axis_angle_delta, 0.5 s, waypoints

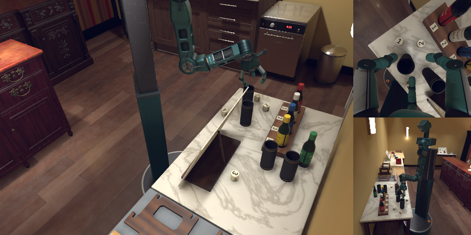R 430 -39 183, 31 -3 -95, -32 -94 -7, 71, tips 0 -44 152, 38 22 153, -38 22 153. Base. Camera -140 -1142 946, 10 76 -64, 98 -19 -7

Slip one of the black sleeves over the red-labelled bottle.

position: -1.8 1.2 -2.8; rotation: 0.27 -0.96 0.11 1.4; gripper: 8.0; thumb: 0.0 -0.4 0.0; index: 0.5 0.2 0.0; middle: -0.5 0.2 0.0
base: 0.0 0.0 0.0
